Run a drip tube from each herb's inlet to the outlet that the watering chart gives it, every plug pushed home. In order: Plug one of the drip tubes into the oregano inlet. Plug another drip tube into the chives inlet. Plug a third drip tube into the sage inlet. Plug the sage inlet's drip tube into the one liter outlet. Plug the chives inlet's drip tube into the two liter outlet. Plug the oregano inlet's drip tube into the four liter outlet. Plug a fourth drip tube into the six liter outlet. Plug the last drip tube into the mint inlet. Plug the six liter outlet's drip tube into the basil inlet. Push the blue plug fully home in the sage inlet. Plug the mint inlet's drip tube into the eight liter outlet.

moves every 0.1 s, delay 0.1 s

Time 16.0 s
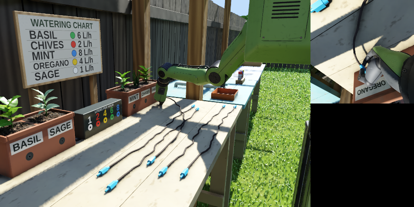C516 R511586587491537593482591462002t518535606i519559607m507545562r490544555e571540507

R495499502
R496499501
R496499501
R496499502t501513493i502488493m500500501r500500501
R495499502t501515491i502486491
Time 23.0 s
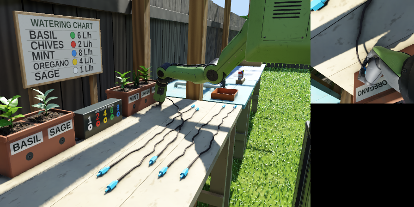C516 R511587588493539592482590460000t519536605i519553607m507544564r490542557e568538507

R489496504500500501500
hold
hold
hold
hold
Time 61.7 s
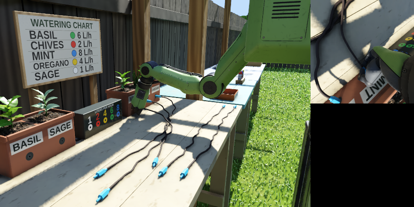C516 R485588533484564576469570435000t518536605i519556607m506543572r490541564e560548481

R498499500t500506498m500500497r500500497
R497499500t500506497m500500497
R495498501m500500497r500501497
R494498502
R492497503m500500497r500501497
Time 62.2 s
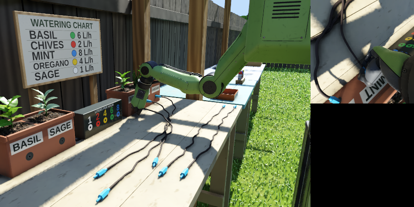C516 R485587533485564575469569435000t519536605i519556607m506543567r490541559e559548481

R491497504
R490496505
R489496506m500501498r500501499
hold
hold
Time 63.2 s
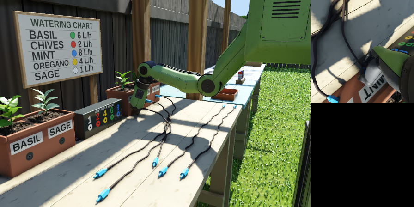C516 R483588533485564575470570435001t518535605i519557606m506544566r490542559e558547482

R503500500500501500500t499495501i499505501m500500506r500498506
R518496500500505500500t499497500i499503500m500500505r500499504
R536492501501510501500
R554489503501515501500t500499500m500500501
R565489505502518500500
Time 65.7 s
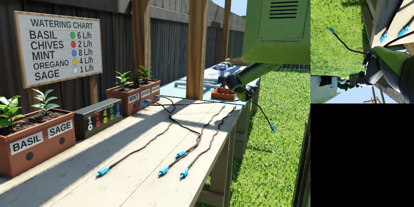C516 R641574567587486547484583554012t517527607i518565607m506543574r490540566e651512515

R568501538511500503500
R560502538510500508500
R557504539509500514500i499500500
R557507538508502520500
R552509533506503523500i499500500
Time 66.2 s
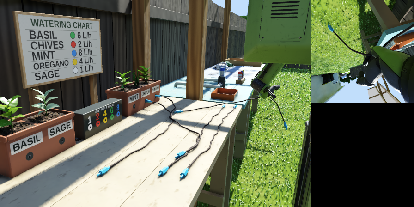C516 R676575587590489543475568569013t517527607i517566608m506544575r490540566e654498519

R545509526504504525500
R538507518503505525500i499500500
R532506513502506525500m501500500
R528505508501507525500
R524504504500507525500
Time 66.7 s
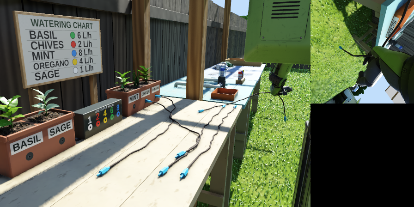C516 R696581598590527535456548576013t517527607i517567608m506544575r490540566e655498519

R520503500499507525500
R517502496498508525500
R514501491496508524500i499500500m499499499
R512500487495508524500
R510499483494508523500
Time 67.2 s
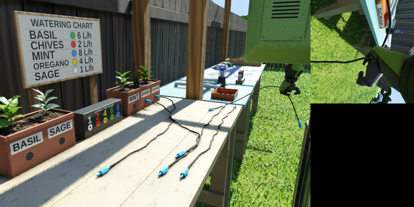C516 R705584596576562523450531581013t517527607i517567608m507544574r490540566e657498517

R507498480493508521500
R504497480493507518500
R502496482494506515500
R501497489496504509500m500501501
Ri500500499
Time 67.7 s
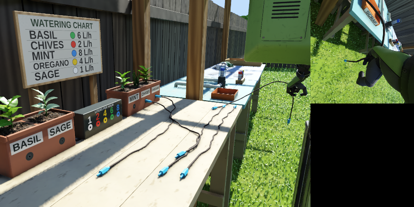C516 R708584585549587505452522585013t517527607i517567608m506543574r490540566e659500514

hold
hold
hold
B496500494
B487500481
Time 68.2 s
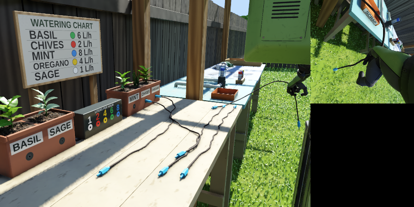C516 R708584585549587504453523585014t517527607i517567607m506544575r490540566e659500513

R502500499 B476501462
R505500497 B467502444
R506501495i500499501 B460503430
R503500497 B454504424
B452504420
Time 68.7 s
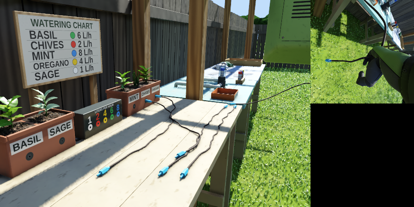C516 R747584558549587496466523591014t517527607i517567608m506544575r490540566e683500498

R500499499 B452505422
B455504427
Rm501500500 B460504438
R498498502 B468503451
Ri500500499 B478502466
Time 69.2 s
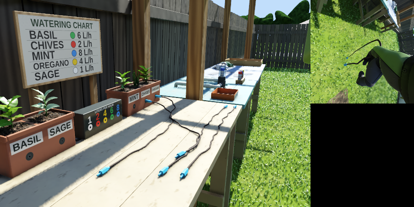C516 R799584503546587484490522597013t517527607i517567608m507544575r490540566e723500461

R497499504 B488502484
R496499505 B493502502
Rm499499499 B489502520
B479501536
R500500499 B468500551
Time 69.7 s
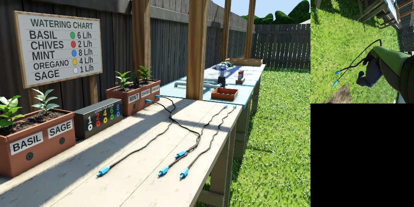C516 R804584496546587483492523597013t517527607i517567607m506543574r490540566e732500450

B460499564
B455499572
R499500501m500500501 B452498577
Ri499500501 B452498578
Rm500501501 B455498575
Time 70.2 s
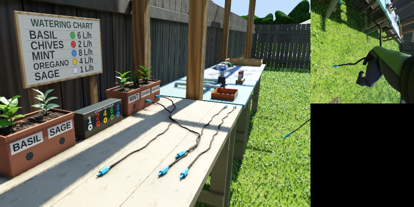C516 R790584517548587494470523593013t517527607i517567607m506543574r490540566e730500455

B460498566
B468498556
B477499540
R499500500i500499499 B488500522
R500499499 B499500511
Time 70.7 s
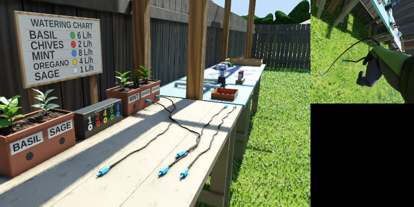C516 R775584531549587503454523586013t517527607i517567608m506544575r490540566e726500461

R501499498 B509500513
B518500524
R496499502 B527501537
B535501549
B541502558
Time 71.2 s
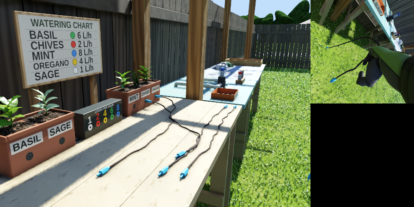C516 R748584545547588508444522580013t517527607i517567608m506544575r490540566e711501468

R497499499 B546502566
B549503573
R498499499 B551503576
Rm500500499 B551503576
B549503573
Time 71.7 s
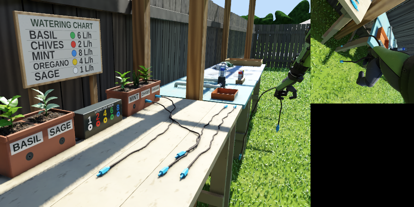C516 R673584568544587520426523563013t517527607i517567608m506544575r490540566e659500484

B545503569
B539502560
R502499499 B532502549
R504499500m500500501 B525501538
R503499500 B517501524
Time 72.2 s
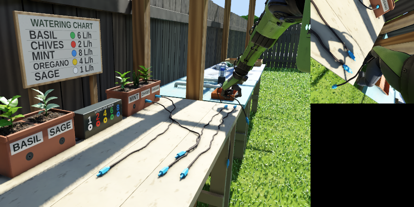C516 R605584572539587530414523545013t517527607i517567608m506544574r490540566e608500486

Ri499500500 B507500510
R504500500
hold
hold
hold
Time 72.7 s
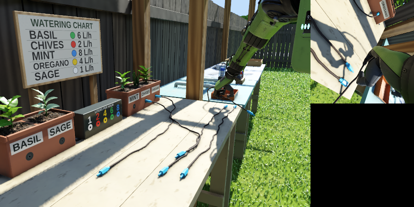C516 R599584571538587531413523543013t517527607i517567608m506543574r490540566e599500485

R498499499i499500500 B500500500
hold
hold
R501500500
hold
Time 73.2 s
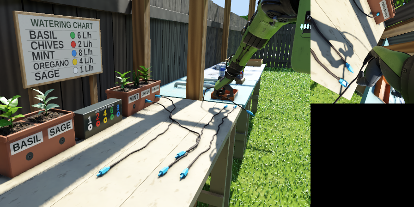C516 R598584571538587530413523543013t517527607i517567608m506543574r490540566e599500485

hold
hold
hold
hold
hold
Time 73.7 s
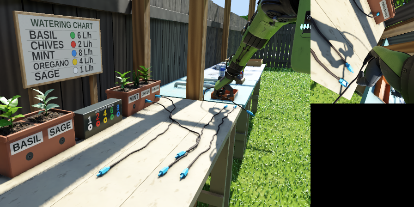C516 R598584571538587531413523543013t517527607i517567608m506543574r490540566e599501485

hold
hold
hold
hold
hold
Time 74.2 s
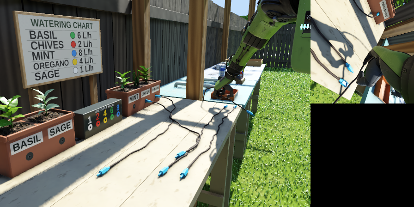C516 R598584571538587531413523543013t517527607i517567608m506543574r490540566e599501485

hold
hold
hold
hold
Rm501501500
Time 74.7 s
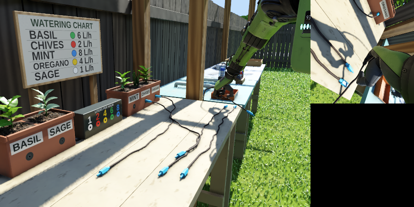C516 R598584571538587531413523543013t517527607i517567608m506543574r490540566e599501485

hold
hold
hold
Rm499500500
Ri500500499
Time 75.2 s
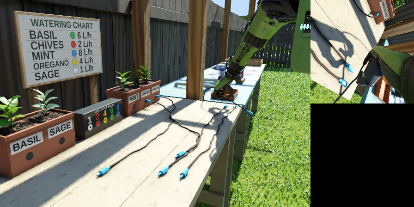C516 R598584571538587531413523543014t517527607i517567608m507544574r490540566e599501485

Rm499499500
hold
hold
hold
hold
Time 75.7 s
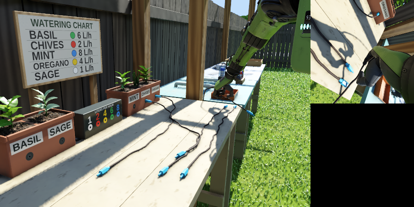C516 R598584571538587531413523543013t517527607i517567607m506543574r490540566e599501485

Ri499501501
hold
hold
hold
hold
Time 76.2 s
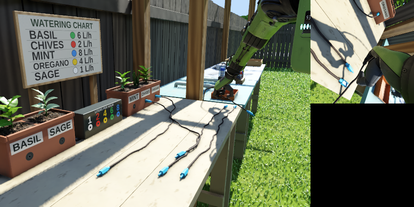C516 R598584571538587531413523543014t517527607i517568608m506543574r490540566e599501485

Ri500499500
hold
hold
hold
Rm501500500
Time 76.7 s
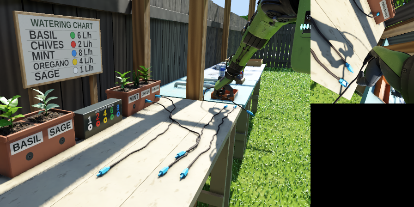C516 R598584571538587531413523543013t517527607i517567608m506543574r490540566e599501485

hold
hold
hold
hold
Rm499500500
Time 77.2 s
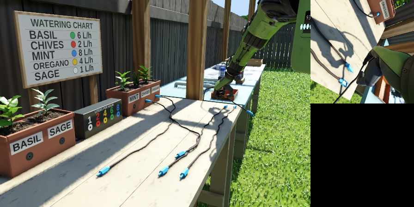C516 R598584571538587531413523543013t517527607i517567608m507543574r490540566e599501485

hold
Ri500500499m499501500
hold
Rt500503500i500496500
Rt500505500
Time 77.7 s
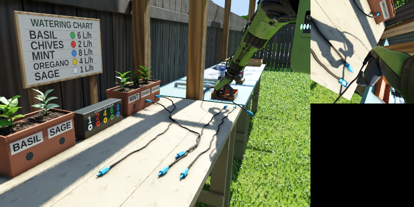C516 R598584571538587531413523543013t517527607i517567607m506544574r490540566e599501485

Ri500495501m500499500
Ri501495500
Ri501494500
Rt500501500i501494500
Rt500502500i500494500
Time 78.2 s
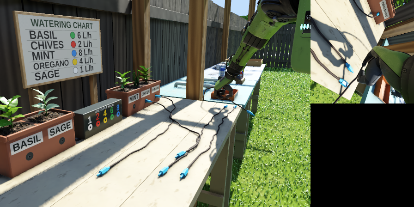C516 R598584571538587531413523543004t517532607i518560608m506543574r490540566e599501485

Rt500503499i500494499
Rt500504499i500499499
Rt500504499
Rt500505499
hold
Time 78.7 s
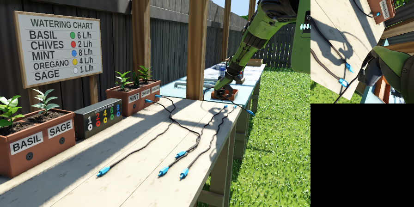C516 R598584571538587531413523543001t517535607i518557609m506543574r490540566e599501485

Rt500505499
hold
Rt501505499
Rt501505499
R500496500t501501498e500497500
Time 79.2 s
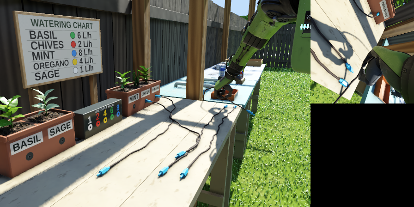C516 R598584571538587531413523543000t517537608i518558609m506543574r490540566e599501485

R500491500t501505496i501494497m500500499r500500499e500491500
R500484499t502510494i502490495m500500497r500500497e500484500
R500478499t502513492i502488493e500478500
R500473499m500500497r500500497e499475501
R500469499m500500497r500500497e498474501
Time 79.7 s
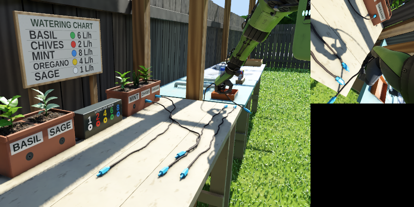C516 R598578571538587531413523543000t517539607i519555607m506543571r490540563e599494485

R500472499m500500497e499475501
R500475499m500500497r500501497e500476500
R500476498m500500497r500501497e500477500
R500476498m500500497e500477500
R500476498m500500497r500501498e500477500
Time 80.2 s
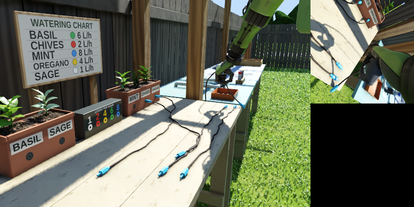C516 R598562572538588530413523543000t517539606i519554607m506543566r490541558e599481486

R500477498m500501498r500501498e500477500
R500475498m500501498e500477500
R500476498r500501499e500477500
R500477499m500501499e500477500
R500482498e501480499
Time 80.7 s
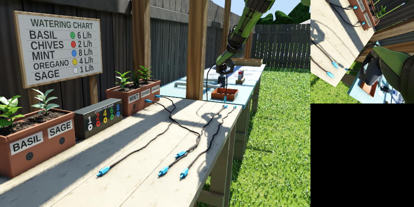C516 R598550572538588530413523543000t517539606i519554607m506544563r490542556e599469486

R500489498e501487499
hold
hold
R499499501
hold
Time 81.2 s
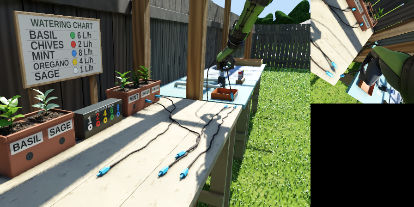C516 R598547571538587531413523543000t517539606i519554607m506545563r490543556e599463485

hold
hold
hold
hold
hold
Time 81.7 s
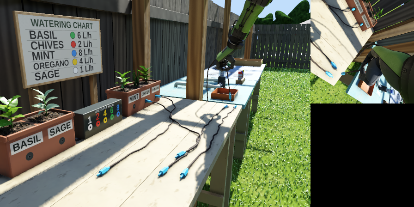C516 R598546571538587531413523543000t517539606i519554607m506545563r490543556e599463485

hold
hold
R499501499500501500500
R494507499502504502500
R488515499504508504500
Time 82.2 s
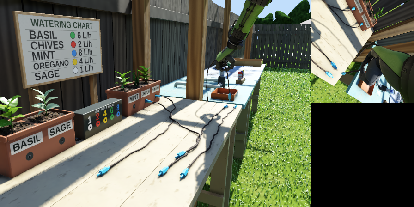C516 R598547571538587531413523544000t517539606i519554607m506545563r490543556e599463485

R482521497506512506500
R478523495507514507500
R475522492508515507500
R475520489509515507500
R475517486509515507500
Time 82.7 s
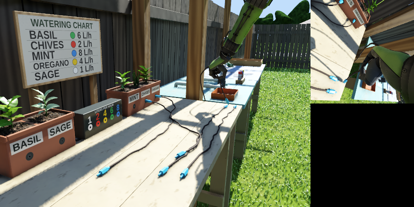C516 R587558569536588532424507565000t517539606i519554607m506545563r490543556e598465485

R475513483510515507500
R473509480511515507500
R472505476511514508500
R471500470512513508500
R469496465512512508500
